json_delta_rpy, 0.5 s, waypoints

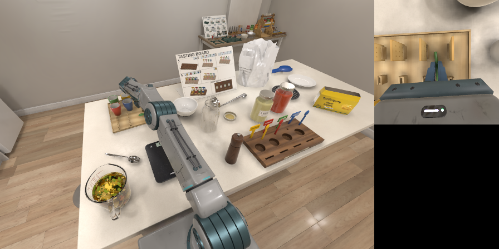R 794 8 24, 11 -40 -91, -99 -9 -8, 6. Base. Head -24 44. Camera -1 117 642, 66 -29 -69, -41 -91 0

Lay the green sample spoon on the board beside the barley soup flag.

{"arm": {"position": {"x": -10.7, "y": -19.5, "z": 45.8}, "grip": 0.00}, "base": {"forward": 0.0, "left": -0.1, "turn_left": 0.0}}
